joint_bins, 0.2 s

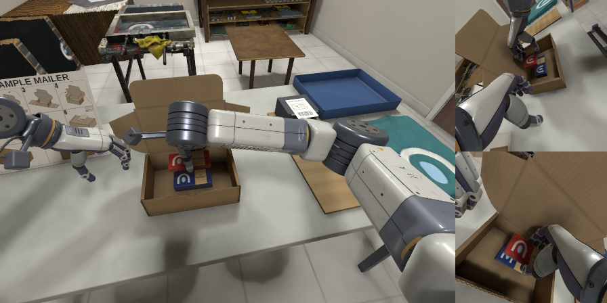R joints 72 19 -76 107 38 -98 79, 540 1 112, 0 0 -100, 100 -4 0, 50, tips 15 15 124, 21 80 125, 4 80 125, -13 80 121, -27 77 109. L joints 53 50 -42 104 89 -79 -28, 522 195 133, 0 0 -100, -33 94 0, 62, tips 15 -8 124, 21 -85 125, 4 -86 125, -13 -86 121, -28 -88 109. Torso joints 639. Base. Head -12 46. Camera 129 -17 552, 68 -14 -72, -21 -98 0

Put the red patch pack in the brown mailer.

127 128 127 128 127 129 128 95 128 128 128 128 128 128 128 128 128 128 128 128 128 128 128 128 128 128 128 128 128 128 165 128 128 128 128 128 128 128 128 128 128 128 128 128 128 128 128 128 128 128 128 128
